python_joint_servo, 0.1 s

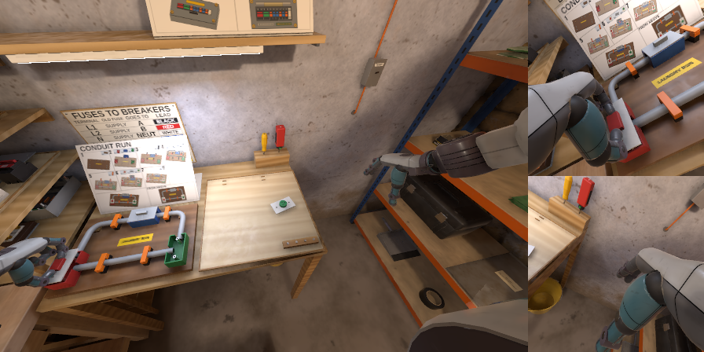R joints -3 130 -25 128 22 -16 104, 500 -480 1061, 0 0 -100, 100 0 0, 119, tips 21 -14 152, 30 130 154, 6 130 155. L joints 32 108 -65 118 31 -14 70, 416 605 938, 1 -2 -100, -100 -6 -1, 17, tips 24 -32 133, 26 -83 135, 9 -56 79. Torso joints 547. Base. Head -8 45. Camera 138 -11 1529, 70 -10 -71, -14 -99 0
right.servo_j([-0.052, 2.262, -0.432, 2.232, 0.387, -0.273, 1.818])
right.gripper.move(0.119)
right.move_thumb(0.021, -0.014, 0.152)
right.move_index(0.030, 0.130, 0.154)
right.move_middle(0.006, 0.130, 0.155)
left.servo_j([0.562, 1.892, -1.131, 2.063, 0.549, -0.238, 1.223])
left.gripper.move(0.017)
left.move_thumb(0.024, -0.032, 0.133)
left.move_index(0.026, -0.083, 0.135)
left.move_middle(0.009, -0.056, 0.079)
torso.move(0.547)
base.move(0.000, 0.000, 0.000)
head.move(-0.136, 0.784)

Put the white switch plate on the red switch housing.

left.servo_j([0.598, 1.885, -1.172, 2.047, 0.534, -0.190, 1.245])
left.gripper.move(0.002)
left.move_thumb(0.025, -0.045, 0.128)
left.move_index(0.028, -0.070, 0.130)
